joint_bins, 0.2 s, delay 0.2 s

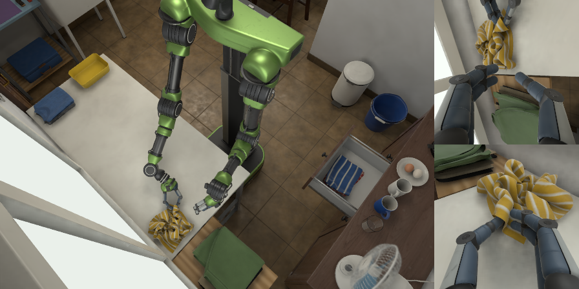R joints -20 28 35 72 -73 -7, 601 151 271, 48 74 -46, 86 -51 7, 10, tips 0 -14 145, 12 14 146, -12 13 147. L joints 16 0 111 1 -109 -38, 527 289 371, 62 -25 -74, -69 28 -67, 28, tips 0 23 145, 12 -22 147, -12 -22 147. Torso joints 713. Base. Camera 672 601 1827, -29 -31 -91, -69 73 -3

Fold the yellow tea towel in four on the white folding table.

127 126 131 128 128 129 0 128 140 122 128 118 123 128 119 123 128 128 128 128 128 128 57 128 128 128 128 128 128 128 128 128 128 128 128 128
